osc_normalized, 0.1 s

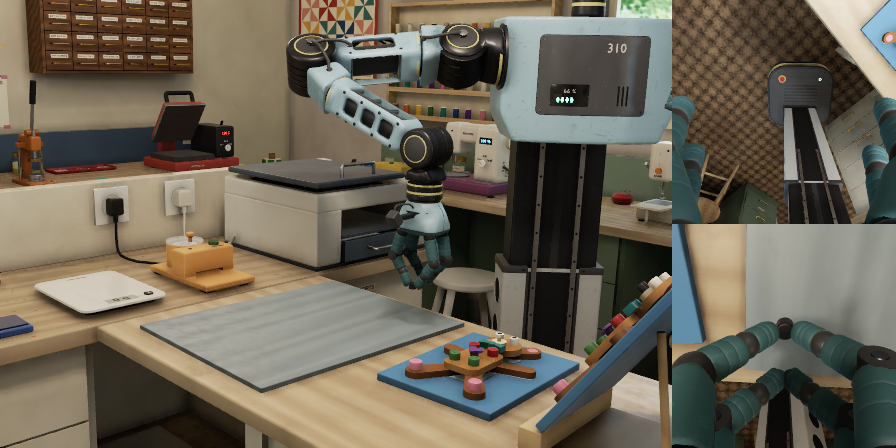R 291 -310 93, -1 -1 -100, -64 -77 1, 7, tips 18 -11 131, 19 12 131, -19 6 130, -19 -6 130. L 396 111 400, 0 0 -100, 0 -100 0, 112, tips 19 66 131, 19 -66 131, -19 -66 131, -19 66 131. Base. Camera 1587 -414 455, -98 -3 -21, -3 100 2

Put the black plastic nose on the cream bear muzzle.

[0.124, 0.117, -0.006, -0.002, -0.001, -0.011, 1.00, 0.000, 0.000, 0.000, 0.000, 0.000, 0.000, 0.000, 0.000, 0.000, 0.000, 0.000, 0.000, 0.000, 0.000, 0.000, 0.000, 0.000, 0.000, -1.00, 0.000, 0.000, 0.000, 0.000, 0.000, 0.000, 0.000, 0.000, 0.000, 0.000, 0.000, 0.000, 0.000, 0.000, 0.000]
